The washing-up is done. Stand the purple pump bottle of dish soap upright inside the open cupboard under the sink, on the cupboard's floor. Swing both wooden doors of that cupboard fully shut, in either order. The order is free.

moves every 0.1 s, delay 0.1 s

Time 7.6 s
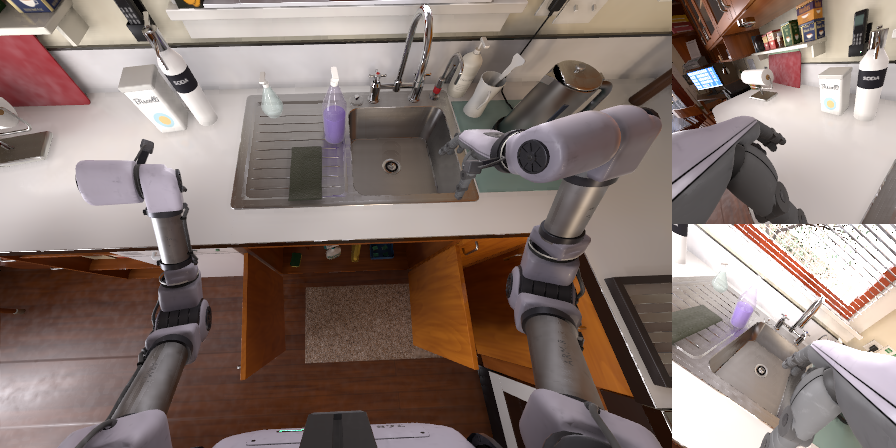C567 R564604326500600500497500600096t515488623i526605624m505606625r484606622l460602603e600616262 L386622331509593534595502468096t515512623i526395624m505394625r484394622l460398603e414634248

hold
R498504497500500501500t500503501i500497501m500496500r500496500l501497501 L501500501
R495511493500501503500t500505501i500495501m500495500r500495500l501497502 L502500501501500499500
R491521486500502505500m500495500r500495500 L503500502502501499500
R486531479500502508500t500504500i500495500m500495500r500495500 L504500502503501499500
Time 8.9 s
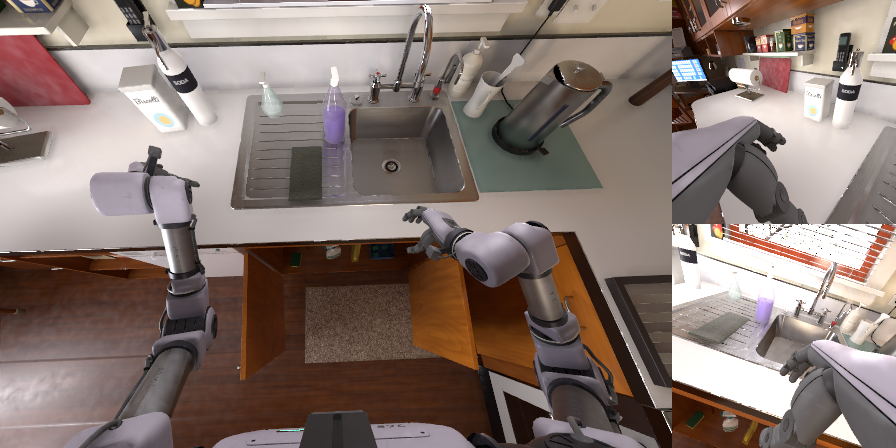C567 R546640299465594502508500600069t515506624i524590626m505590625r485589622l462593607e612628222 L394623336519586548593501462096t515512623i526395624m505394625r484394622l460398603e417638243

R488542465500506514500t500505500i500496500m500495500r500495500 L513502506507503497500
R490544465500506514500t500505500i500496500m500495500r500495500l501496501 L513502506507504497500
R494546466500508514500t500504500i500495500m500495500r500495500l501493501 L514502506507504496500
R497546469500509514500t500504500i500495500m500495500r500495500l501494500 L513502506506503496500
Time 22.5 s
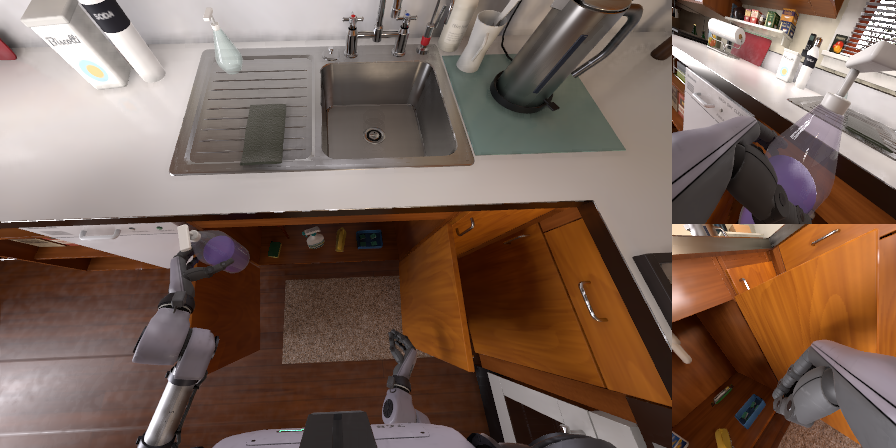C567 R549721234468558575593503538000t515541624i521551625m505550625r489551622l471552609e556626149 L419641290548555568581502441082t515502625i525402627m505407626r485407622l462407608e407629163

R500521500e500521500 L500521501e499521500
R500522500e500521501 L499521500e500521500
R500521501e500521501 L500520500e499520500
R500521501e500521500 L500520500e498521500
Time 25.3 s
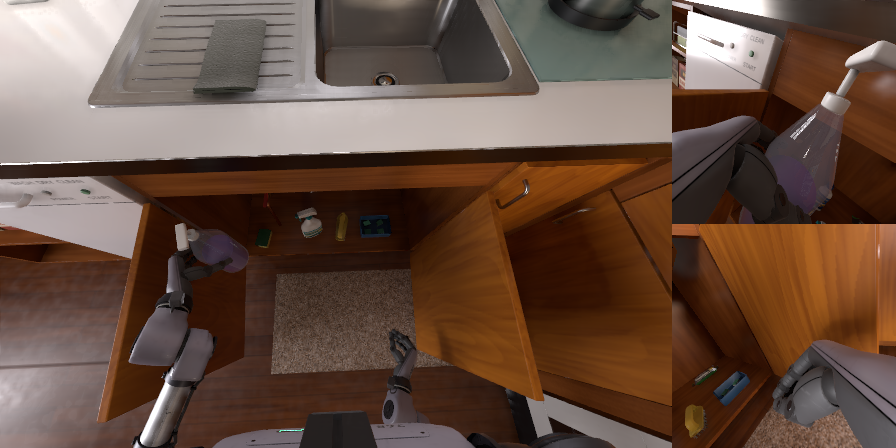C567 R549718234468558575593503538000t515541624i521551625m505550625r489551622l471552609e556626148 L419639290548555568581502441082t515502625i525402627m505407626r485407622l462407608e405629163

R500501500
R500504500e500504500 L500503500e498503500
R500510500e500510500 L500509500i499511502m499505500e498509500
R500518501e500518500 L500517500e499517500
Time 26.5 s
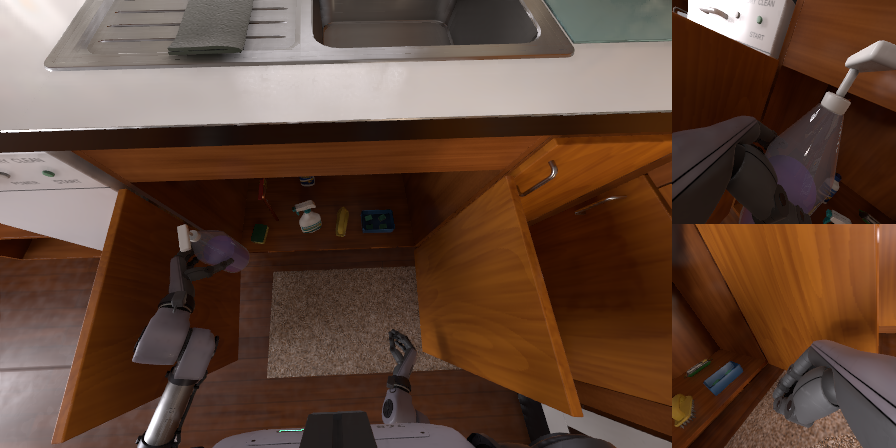C567 R549720234468558575593503538000t515541624i521551625m505550625r489551622l471552609e556626149 L419641290548555568581502441082t515502625i525402627m505407626r485407622l462407608e407629163

R500521500e500521500 L500519500m499506500e499521500
R500517500e500519498 L500516500m499506500e496519501
R500511500e500514496 L500511500m499506500e492514502
Lm499506500
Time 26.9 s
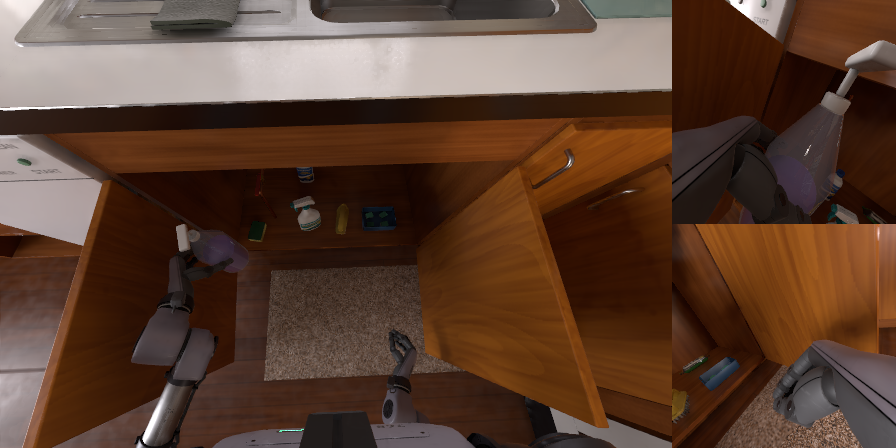C567 R549719234468558575593503538000t515541624i521551625m505550625r489551622l471552609e556625149 L419640290548555568581502441082t515502625i525402627m505407626r485407622l462407608e406629163

R499501500 Lm499506500
Lm499506500
Lm499506500
Lm499506500
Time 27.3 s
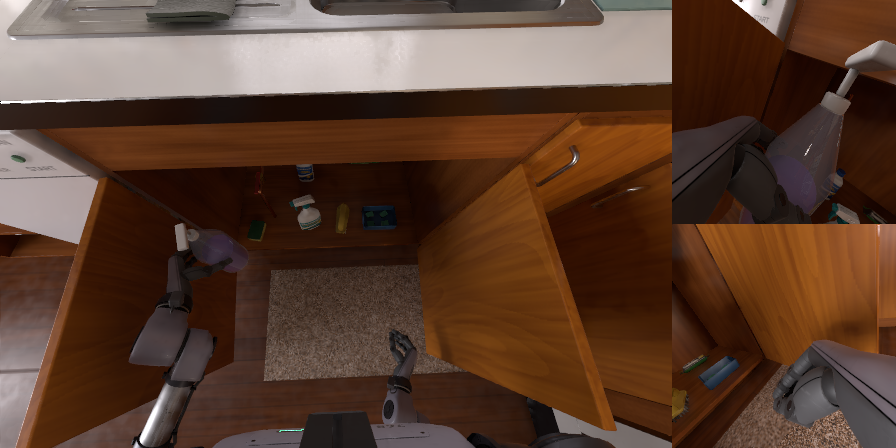C567 R549718234468558575593503538000t515541624i521551625m505550625r489551622l471552609e556626148 L419639290548555568581502441082t515502625i525402627m505407626r485407622l462407608e405629163

L499502502m499506500
L498510505m499506500
L497521511499501500500m499506500
L497534518498502500500m499506500
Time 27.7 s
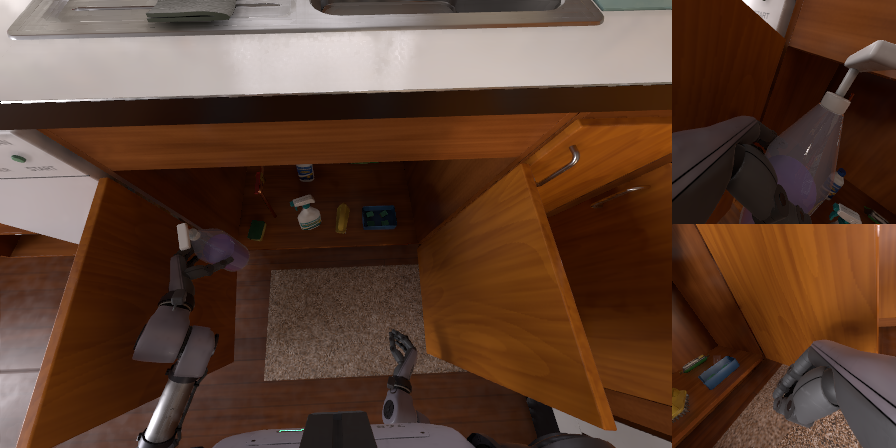C567 R549719234468558575593503538000t515541624i521551625m505550625r489551622l471552609e556626148 L419642291548555568581502441082t515502625i525402627m505407626r485407622l462407608e407631164

L498543523498502500500m499506500
L499548527499502500500m499506500
L502549528499502500500m499506500
L503549529499503500500i500511502m499506500
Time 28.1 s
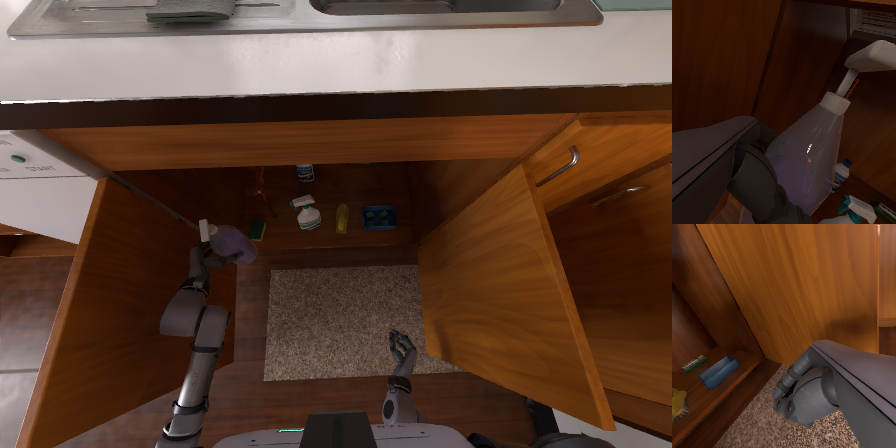C567 R549719234468558575593503538000t515541624i521551625m505550625r489551622l471552609e556626148 L418660301551557565579500438082t515502625i525402627m505407626r485407622l462407608e417640172

L505549529500503500500i500511502m499506500
L506548530500503500500i500511502m499506500
L508547530500502501500i500511502m499506500
L510547531500502501500i500511502m499506500
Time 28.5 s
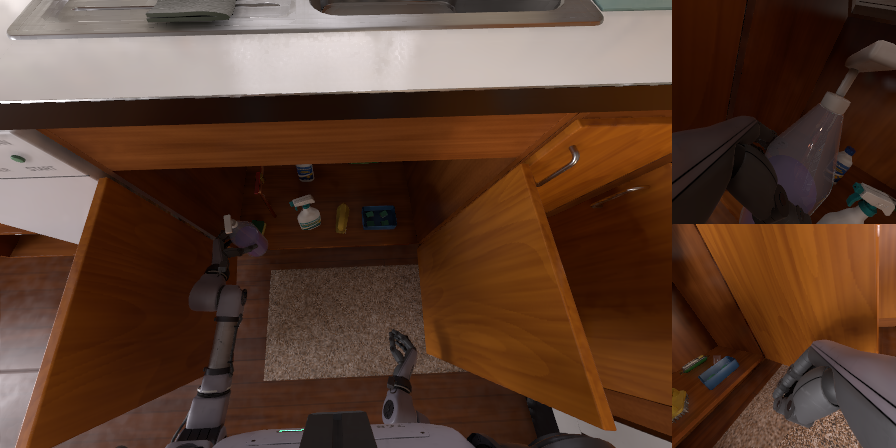C567 R549719234468558575593503538000t515541624i521551625m505550625r489551622l471552609e556626148 L421681314554557562576500435082t515502625i525402627m505407626r485407622l462407608e428647186

L511547531500503500500i500511502m499505500
L511546532i500511502m499506500
L511545532500502500500i500511502m499506500
L512543532i500511502m499506500
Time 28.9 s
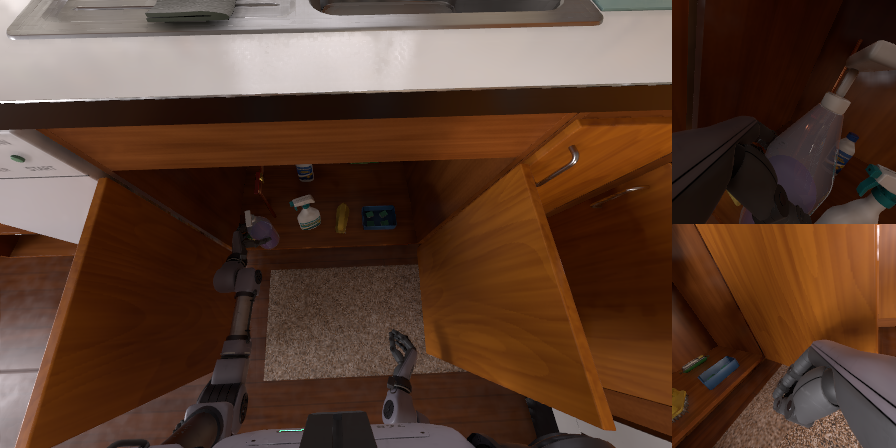C567 R549719234468558575593503538000t515541624i521551625m505550625r489551622l471552609e556626148 L426701327556556561573500432082t515502625i525402627m505407626r485407622l462407608e435651203

L512540530501499500500i500511502m499506500
L511531524501496500500i500511502m499506500
L509523518501495500500i500511502m499506500
L507520513501494501500i500511502m499506500
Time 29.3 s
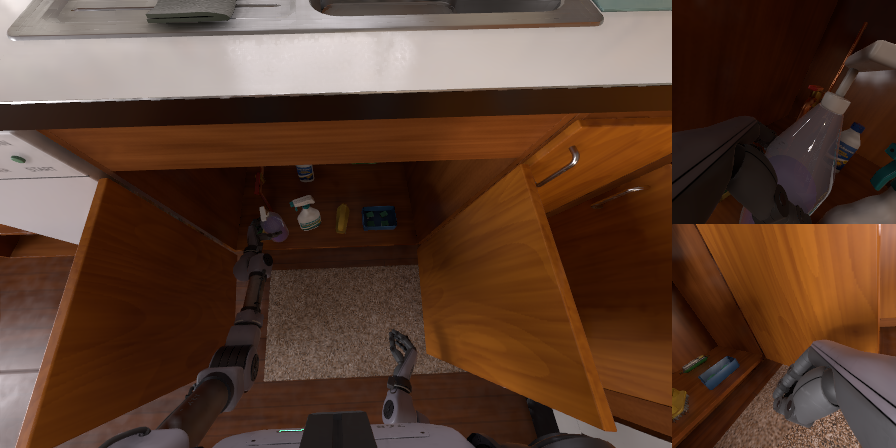C567 R549719235468558575593503538000t515541624i521551625m505550625r489551622l471552609e556626148 L432716339555555563575501434082t515502625i525402627m505407626r485407622l462407608e440649223

L507517511502492500500i500511502m499506500
L507513509502490500500i500511502m499506500e507493522
L508511507501488500500i500511502m499506500e502495515
L507509505499487500500i500511502m499505500e503496511
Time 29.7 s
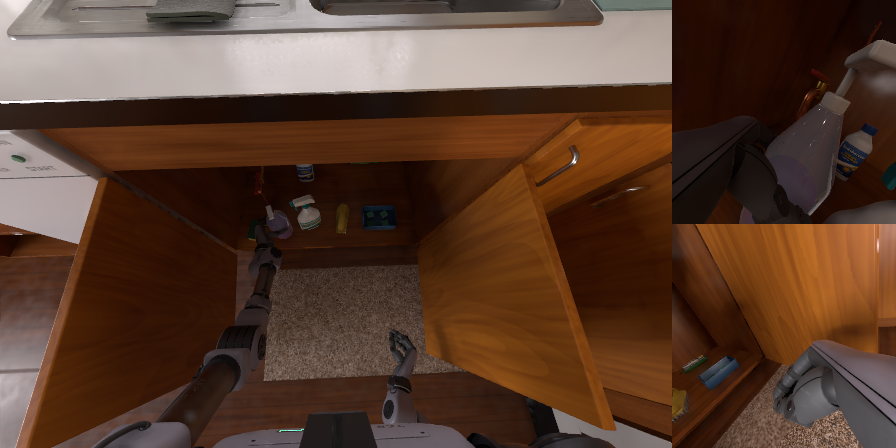C567 R549719234468558575593503538000t515541624i521551625m505550625r489551622l471552609e556626148 L435723343546553571583503444082t515502625i525402627m505407626r485407622l462407608e443646234

L506507503498488500500i500511502m499506500e506496511
L505506501498489500500i500511502m499506500e507497509
L504504501498490500500i500510502m499506500
L503503500498492499500i500510502m499506500
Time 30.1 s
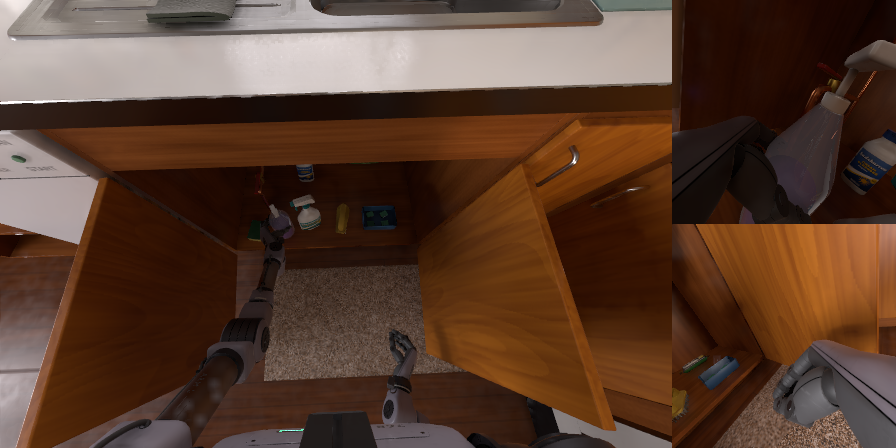C567 R549719234468558575593503538000t515541624i521551625m505550625r489551622l471552609e556626148 L437725344533555577591502460082t515502625i525402627m505407626r485407622l462407608e446645238

L502501500498493499500i500510502m499506500
L501501500498494500500i500511502m499506499
L501501500498496500500i500511502m499506499
Li500511502m499506500
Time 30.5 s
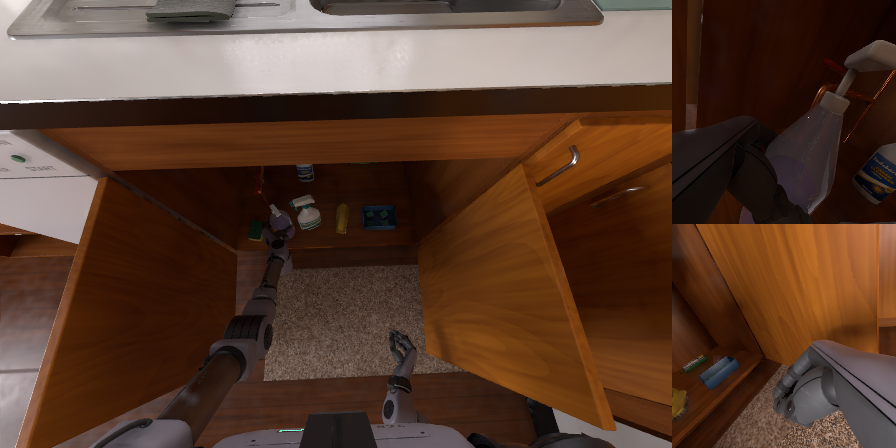C567 R549719234468558575593503538000t515541624i521551625m505550625r489551622l471552609e556626148 L437726344525557578595501469082t515501625i525402627m505407626r485407622l462407608e447644239

Li500511502m499506500
Li500511502m499506500
Li500511502m499506500
Li500511502m499506500
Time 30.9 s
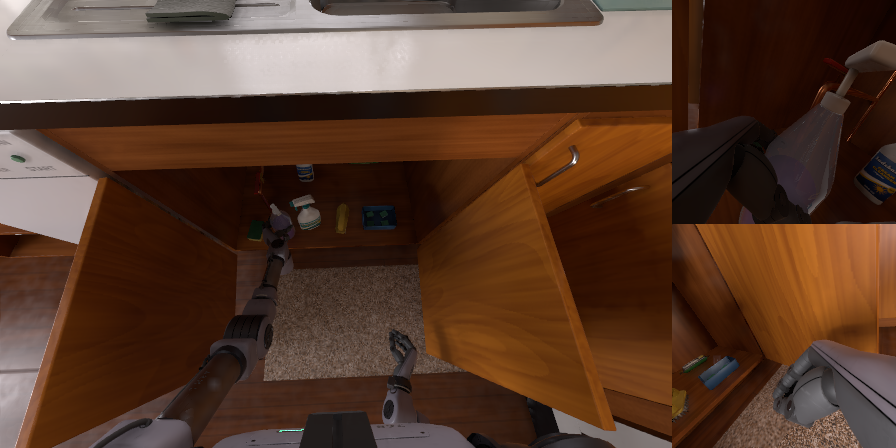C567 R549719234468558575593503538000t515541624i521551625m505550625r489551622l471552609e556626148 L437726344525557578595500470082t515501625i525401626m505407626r485407622l462407608e447644240

L500499501i500512502m499506500
L500499502i500512502m499506500
Li500512502m499506500
Li500511502m499506500
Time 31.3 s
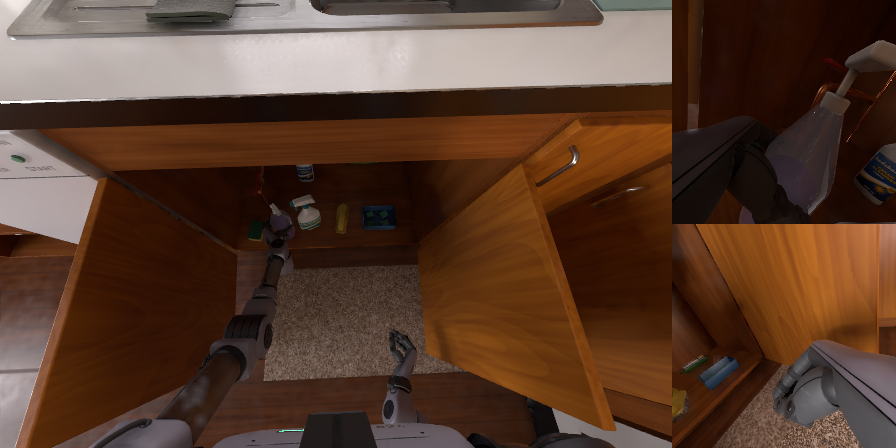C567 R549719234468558575593503538000t515541624i521551625m505550625r489551622l471552609e556626148 L437726344525557578595500470082t515501625i525401626m505407626r485407622l462407608e447644240

Lt504468499i500511502m499506500
Li500511502m499506500
L500500501i500511502m499506500
L500502501i500511502m499506500
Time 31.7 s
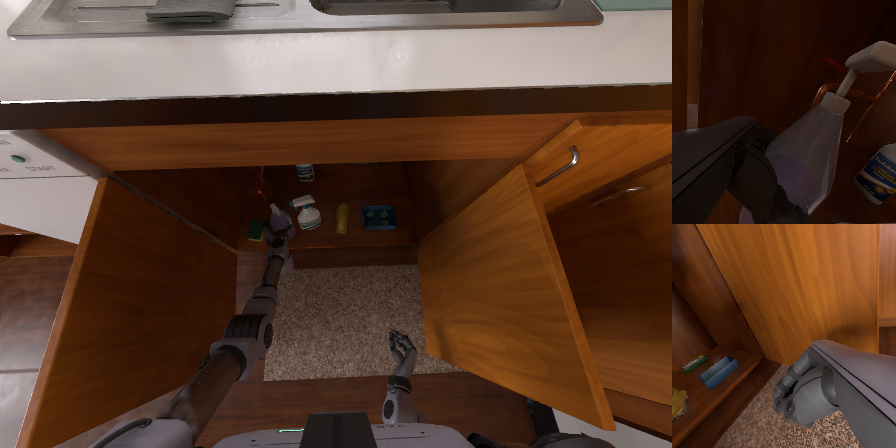C567 R549719234468558575593503538000t515541624i521551625m505550625r489551622l471552609e556626148 L437726344525557578595500470082t515501625i525401626m505407626r485407622l462407608e447644240

L499504501i500511502m499506500
L499506501i500511502m499506500
L500505501i500511502m498506500
Li500511502m498506500e505486524
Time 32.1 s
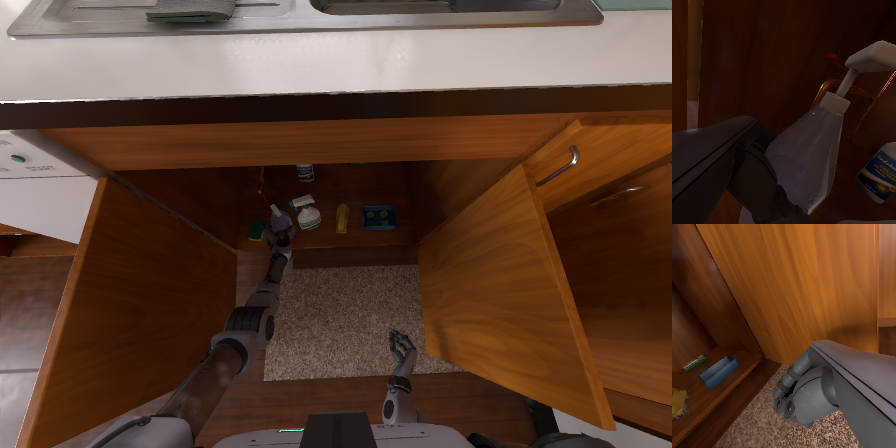C567 R549719234468558575593503538000t515541624i521551625m505550625r489551622l471552609e556626148 L437728344525557578595500469082t515501625i525401626m505407626r485407622l462407608e448642244

L500501500i500511502m498506500e504486523
Li500511502m498506500e503491515
Li500511502m498506500
Li500511502m498506500
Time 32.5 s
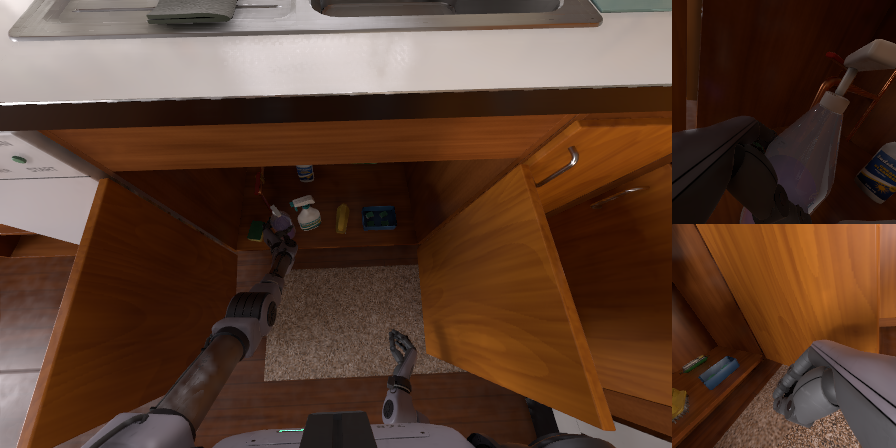C567 R549719235468558575593503538000t515541624i521551625m505550625r489551622l471552609e556626148 L437729344525557578595500469082t516501625i525401626m505407626r485407622l462407608e450637252

Li500511502m498506500
L501501500t502478501i500508502m499504500
Lt501494501i500502501m500501500e499506492
L501501500t500501500i500499500m500499500e498509487
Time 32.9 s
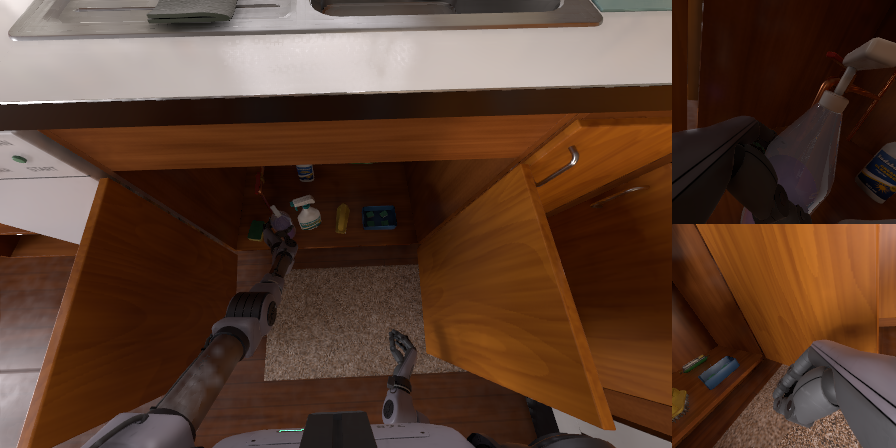C567 R549719234468558575593503538000t515541624i521551625m505550625r489551622l471552609e556626148 L437729344525557578595500470083t516501625i525401627m505406626r485407622l462407608e450637252

Lr500499500l500499500
Lt499500500i500498499m500499500r500498500l500498499
Li500499500m500499500
L500500500t500503500m500497500r500496500l499497498
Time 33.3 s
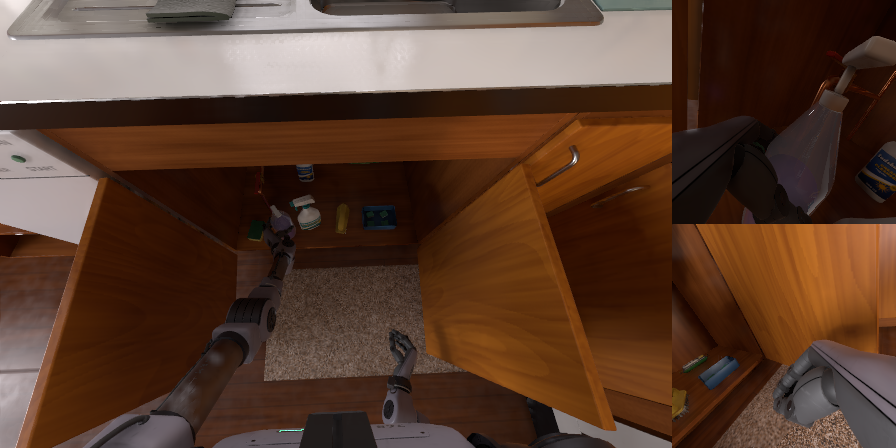C567 R549719234468558575593503538000t515541624i521551625m505550625r489551622l471552609e556626148 L438729344525557578595500470086t516504625i525400626m505405626r485406622l462408608e450639249

Lt500508499i500498500m500491500r499492500l499493497
L500500499i500497499m500490500r499492500l498491496
Rt500502499 L499500497501500500500i500497499r499493500l498491496
L498501495t500502499i500496498m500497499r500496500
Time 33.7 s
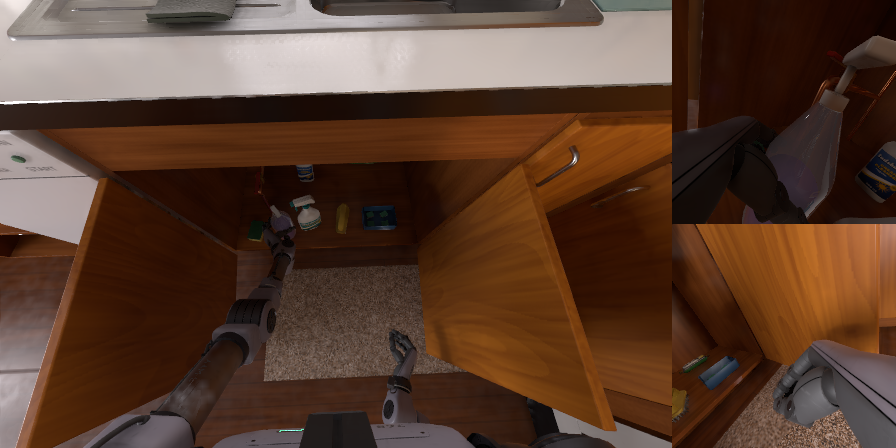C567 R549719234468558575593503538000t515541624i521551625m505550625r489551622l471552609e556626148 L438729344525557578595500470096t515511623i526398626m505396626r484397622l461401605e450639248

L497500493501500501500
L497498492501500501500t500501500r500499500
L496497490502500501500
L496495488502500500500
